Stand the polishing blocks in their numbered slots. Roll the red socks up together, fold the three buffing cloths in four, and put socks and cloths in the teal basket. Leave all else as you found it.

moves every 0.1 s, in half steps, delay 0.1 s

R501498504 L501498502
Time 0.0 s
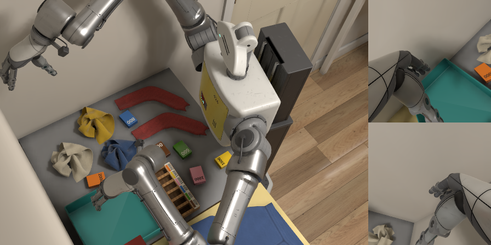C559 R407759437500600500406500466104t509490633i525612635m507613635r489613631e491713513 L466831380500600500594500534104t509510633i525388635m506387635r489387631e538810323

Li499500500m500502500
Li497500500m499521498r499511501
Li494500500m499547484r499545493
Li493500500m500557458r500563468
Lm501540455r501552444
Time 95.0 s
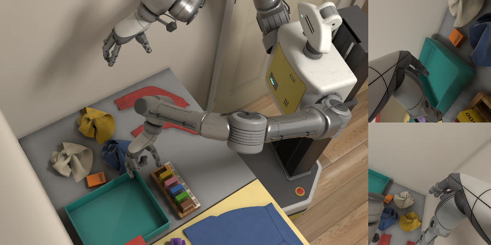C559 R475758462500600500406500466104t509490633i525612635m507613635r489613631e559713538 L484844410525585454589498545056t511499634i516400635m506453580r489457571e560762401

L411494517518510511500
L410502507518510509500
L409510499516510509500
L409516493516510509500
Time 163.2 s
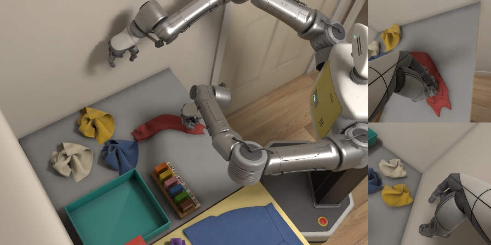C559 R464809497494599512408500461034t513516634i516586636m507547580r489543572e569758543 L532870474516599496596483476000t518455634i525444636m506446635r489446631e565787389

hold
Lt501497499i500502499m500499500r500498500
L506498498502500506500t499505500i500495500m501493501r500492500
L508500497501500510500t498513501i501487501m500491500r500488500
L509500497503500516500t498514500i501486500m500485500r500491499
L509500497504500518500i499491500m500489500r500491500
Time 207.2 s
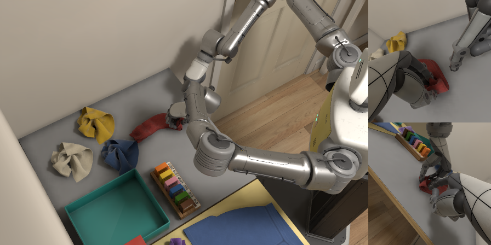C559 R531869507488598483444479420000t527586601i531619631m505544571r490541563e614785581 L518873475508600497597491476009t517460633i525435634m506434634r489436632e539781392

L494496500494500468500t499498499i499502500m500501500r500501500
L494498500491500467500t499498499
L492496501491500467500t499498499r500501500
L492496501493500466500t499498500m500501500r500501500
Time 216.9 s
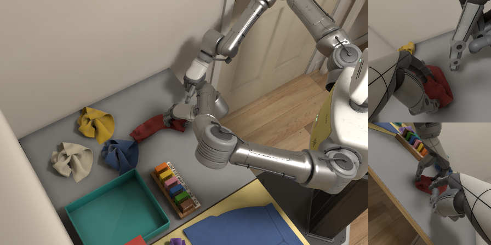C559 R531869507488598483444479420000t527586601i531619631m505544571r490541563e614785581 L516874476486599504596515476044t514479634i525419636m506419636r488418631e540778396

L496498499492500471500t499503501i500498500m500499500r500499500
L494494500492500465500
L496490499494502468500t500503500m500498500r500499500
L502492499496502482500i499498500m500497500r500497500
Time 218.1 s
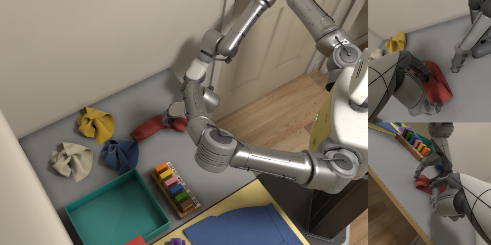C559 R531869508488598483444479420000t527586601i531619631m505544571r490541563e614785581 L518873476506600499597493475057t513486634i525412636m507412636r488412631e540778393

L507506496504500520500
L508506497506500523500
L508506497506500523500
L506504498503500516500
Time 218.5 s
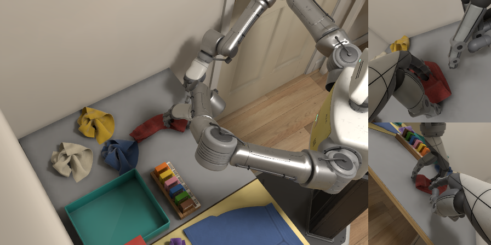C559 R531869507488598483444479420000t527586601i531619631m505544571r490541563e614785581 L518874475495600502597505475064t512489634i525409636m507409636r488409631e541777395

Le501498510
hold
hold
hold
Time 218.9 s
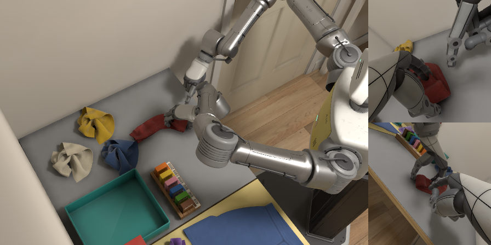C559 R531869507488598483444479420000t527586601i531619631m505544571r490541563e614785581 L518874475489599503596512475064t512489634i525409636m507409636r488409631e541776397

L501504497501498502500r500502500
L503504497t500495500i500502500m500502500r500505500
L505504496t500491499i500504499m500503499r500505500
Lt500493500i500503500
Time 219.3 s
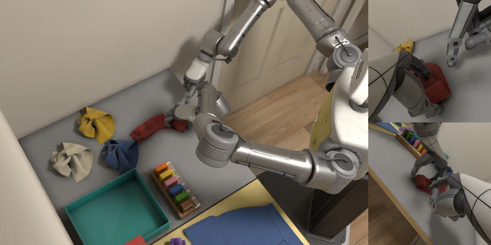C559 R531869507488598483444479420000t527586601i531619631m505544571r490541563e614785581 L519874475488599503596512476062t512488634i525410636m507410636r488412631e541776397

L503502497t500492500i500504500m500503500r500503500
Lt500494500i500503500m500503500r500504500
L504502499t500493499i500504500m500504500r500504500
L506500498t500493499i500505500m500505500r500504500
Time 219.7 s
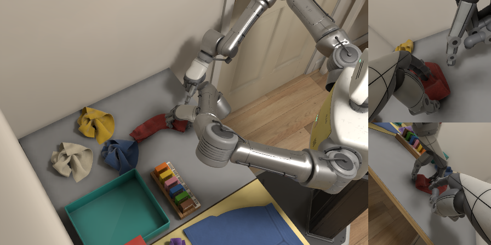C559 R531869507488598483444479420000t527586601i531619631m505544571r490541563e614785581 L519874475488599503596512476050t513481634i525415635m506414635r488417631e541776397

L505500496t500493499i500505500r500504500
L505498496501500502500t500495500i500505500m500504500r500504500
Lt500495500i500504500m500504500r500504500
L506498498501500502500t500496500i500504500m500504500r500504500
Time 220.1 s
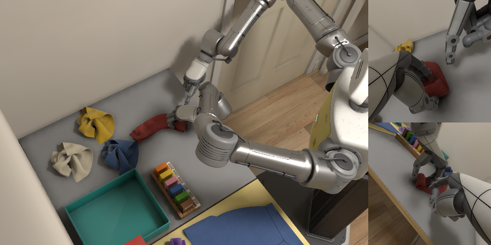C559 R531869508488598483444479420000t527586601i531619631m505544571r490541563e614785581 L520875475488599503596513476037t515473633i525421635m506419635r488422631e541776397

Lt500495499i500504499m500504500r500504500
L505500496501500502500t500496499i500504499m500504500r500504500
Lt500496499i500504499m500504499r500504500
L505498496501500502500t500497500m500503500
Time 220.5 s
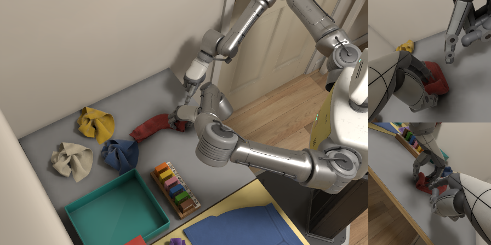C559 R531869508488598483444479420000t527586601i531619631m505544571r490541563e614785581 L520875475486599504596514476027t516468633i525426635m506425635r488427631e541776397

Lt499498500i500502500m500502500r500502500
L506498498501500504500t499498500m500502500r500502500
Lt499497500i500502500m500502500r500502500
L506498498t500497500i500502500m500502500r500502500
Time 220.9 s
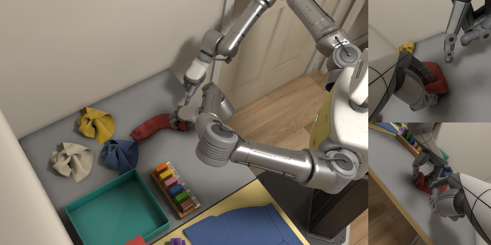C559 R531869507488598483444479420000t527586601i531619631m505544571r490541563e614785581 L521875475485599504596516476022t516466633i525429634m506427635r489430631e541776397

L503498497501500502500t500497500i500503500m500502500r500502500
Lt499498500m500502500r500503500
Lt499501500m500502500
Lr500502500
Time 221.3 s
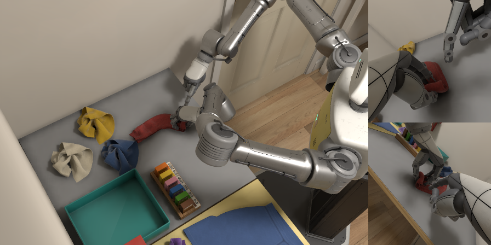C559 R531869507488598483444479420000t527586601i531619631m505544571r490541563e614785581 L521875474484599504596517476016t516463633i525432634m506430635r489433631e541776398

Lt499502500r500502500
Lt499502501i500499501
hold
Lt499502500
Lt500501500r500501500
hold
L502496499r500499500
L504494499498500501500i500502500r500497500
Li500501500m500499500r500498500
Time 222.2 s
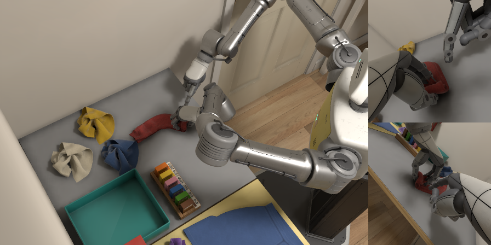C559 R531869507488598483444479420000t527586601i531619631m505544571r490541563e614785581 L521874475484599504596517476021t516467634i525431635m506431635r489435631e541776398

L503496497t500495499i500503499m500501500r500501500
Lt501491498i500505499m500502500
Lt501490497i499505498m500503499
Lt500493498r500502500
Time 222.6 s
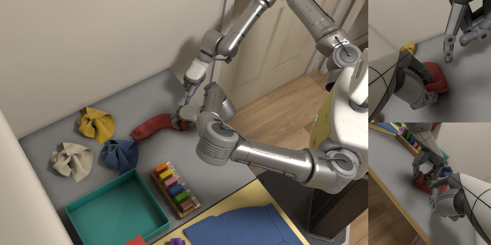C559 R531869508488598483444479420000t527586601i531619631m505544571r490541563e614785581 L522874474484599503596517476012t517462633i525435635m506432635r489435631e541776398

Lt500496499i500502499m500502499
Lt499497500i500502500m500501500
L503498497t499497499
L503496497t499497499m500501500r500501500
Lt499497499i500503499m500502500
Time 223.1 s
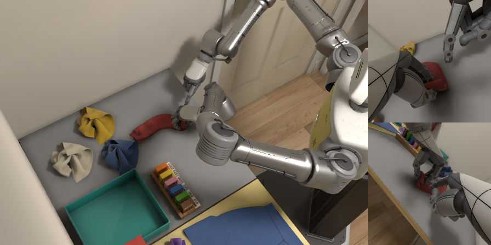C559 R531869508488598483444479420000t527586601i531619631m505544571r490541563e614785581 L522874474484599503596517476007t517458632i524436634m506434634r489437631e541776398

Lt499497499r500501500
Lt499497499
Lt499496499r500501500
Lt499496499
Lt499496499
Lt499496499i499503500
Lt500496499m500501500
Lt500496499i500504499r500501500
Lt500496499m500502500
Lt500495499i500504499
L502498499501500497500t500495499i499504499r500501500
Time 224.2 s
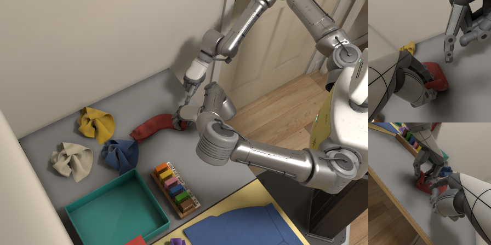C559 R531869508488598483444479420000t527586601i531619631m505544571r490541563e614785581 L522874474484599503596517476005t517458632i525437634m506436635r489439632e541776398

L497496499498500488500t500495499
L494494500497500478500t500494498i499505498m500502499r500502500
L490492501495500472500t500494498
L490490501494500470500t500494498i500505499
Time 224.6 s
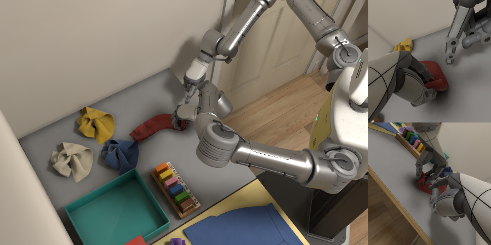C559 R531869508488598483444479420000t527586601i531619631m505544571r490541563e614785581 L521873475494600502597506476004t517457633i524437634m506436634r489441632e541775396

L490490501494500470500t500494498m500502500
L490490501494500470500t500494498
L489492499492500471500t500494498
L489492499492500471500t500493498i499506498m500503499r500501500
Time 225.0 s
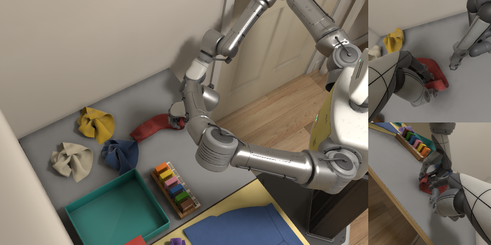C559 R531869507488598483444479420000t527586601i531619631m505544571r490541563e614785581 L520872475515599496596485476004t517458633i525438635m506437635r489441632e541776393

L490494501494500470500t500493498
L490496501495500472500t500493497
L490496501495502472500t500492497
L490496501495502472500t500492497
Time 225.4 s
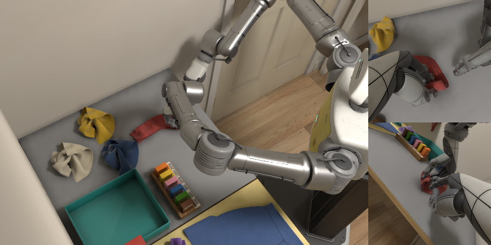C559 R531869507488598483444479420000t527586601i531619631m505544571r490541563e614785581 L518871475535593491591464477004t517458633i525439635m506438634r489442632e539781393

L490496501495500474500t500492498
L490498501494500475500t500492498
L490498501493500473500t500492498
L490498501493500473500t500492497
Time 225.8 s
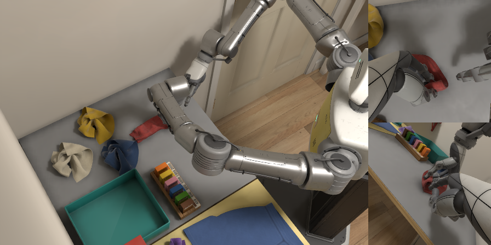C559 R531869507488598483444479420000t527586601i531619631m505544571r490541563e614785581 L516870476552584487582446479004t517458633i525439635m506438634r489442632e538788396

L490500501495500479500t500492497r500501500
L489504499496500482500t500492497
L489502499495500485500t500492497
L492502501495500485500t500492497
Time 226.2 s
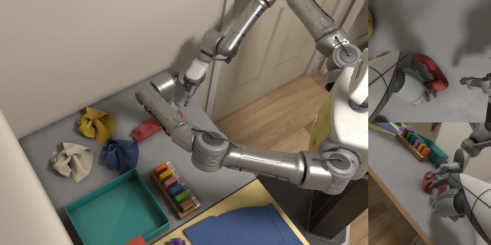C559 R531869508488598483444479420000t527586601i531619631m505544571r490541563e614785581 L514870476565575484572434481003t517458633i525439635m506438634r489443632e538795402

Lt500492497
Lt500492498
L501498497500500500500t500492498
Lt500492498
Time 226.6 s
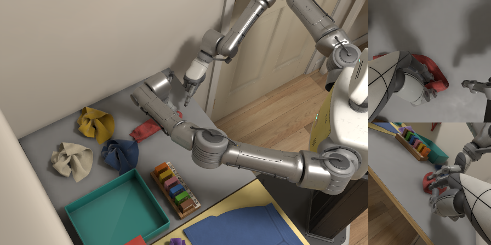C559 R531869508488598483444479420000t527586601i531619631m505544571r490541563e614785581 L514870477568571483569429482003t517458633i525439635m506438634r489443632e539798406

Lt500491497
Lt500491497i499506499m500502500
Lt500491497
Lt501491497i499506498m500503499
Lt501491497i499507498r500501500
Lt501490497m500503499
Lt501490497
R496498493497500503500 L501498497t501490497
R488496489491500505500 L499498498501500502500t501490496m500503499r500501500
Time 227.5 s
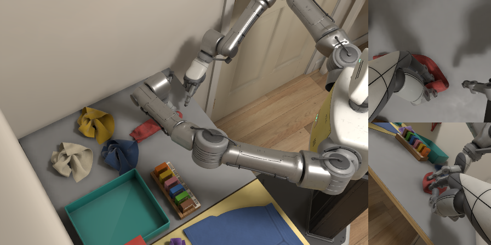C559 R531869508488598483444479420000t527586601i531619631m505544571r490541563e614785581 L513870477569571483568429483003t517458634i525440636m507439635r489444632e539798406

R480498484486500509500 L497500499502500506500t501489496
R472498480483500512500 L496500499503500508500t501489497
R468500475487500511500 L495500497503500508500t501489497
R470504472 L495498497502500506500t501489497
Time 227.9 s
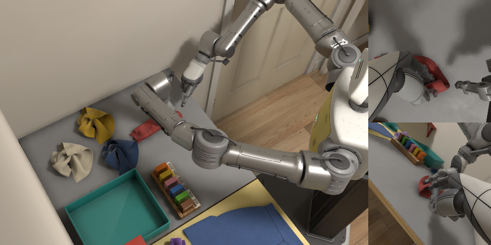C559 R526868505482595475445469422000t527586601i531619631m505544571r490541563e614792582 L512870477566573483571431482003t517458634i525440636m507439635r489444632e539797406

R475504475 L495498497501500504500t501489496i499507497m499504499
R481504481 L497498499501500504500t501489496r500501500
R492500488 Lt501489497
Lt501489497
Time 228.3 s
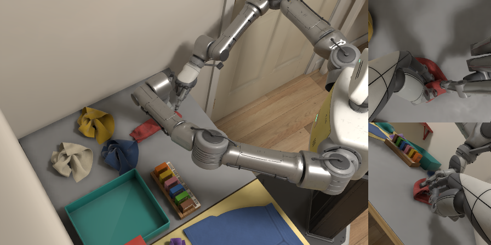C559 R520869500480594472446466423000t527586601i531619631m505544571r490541563e609796579 L511871477564575484573434481002t517458634i525439635m506440635r489445632e539797405

Lt501489497
Lt501489496i499508498
R501498497 L501500497t501489496
Lt501489496
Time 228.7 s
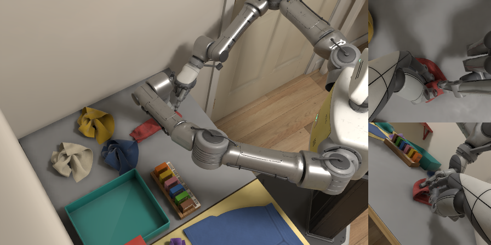C559 R520870500480594472446466423000t527586601i531619631m505544571r490541563e609796579 L511871477564575484573434481002t517458634i526439636m506440635r489445632e539797405

Lt501488496
Lt501488496i498508497
R503500497 Lt501488496r500501500
R501504497 Lt501488496
R501510496e489508493 Lt501488496
R501516496e489512493 Lt501488496
